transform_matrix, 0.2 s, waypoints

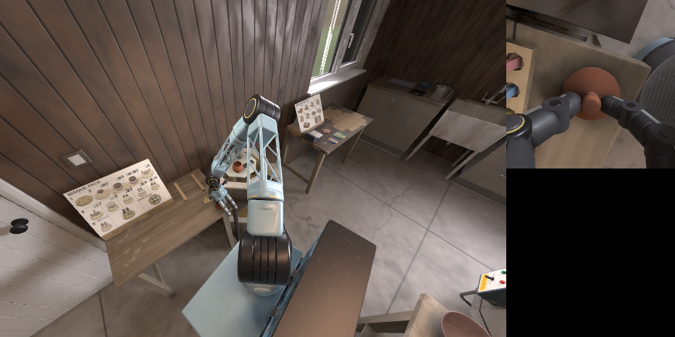R 555 -221 40, 1 -1 -100, -100 -5 -1, 18, tips 0 -22 176, 30 118 162, 0 20 177, -30 113 167. Base. Head -52 46. Camera -11 139 1032, 42 -55 -72, -79 -61 0
matrix: 0.051 -0.999 0.007 0.555 -0.999 -0.051 -0.006 -0.221 0.006 -0.007 -1.000 0.040; gripper: 0.018; thumb: 0.000 -0.022 0.176; index: 0.030 0.118 0.162; middle: 0.000 0.020 0.177; ring: -0.030 0.113 0.167
base: 0.000 0.000 0.000
head: -0.913 0.803

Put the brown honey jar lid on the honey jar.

matrix: 0.051 -0.999 0.007 0.555 -0.999 -0.051 -0.006 -0.221 0.006 -0.007 -1.000 0.042; gripper: 0.004; thumb: 0.000 -0.014 0.173; index: 0.030 0.110 0.168; middle: 0.000 0.010 0.174; ring: -0.030 0.109 0.169
head: -0.902 0.803
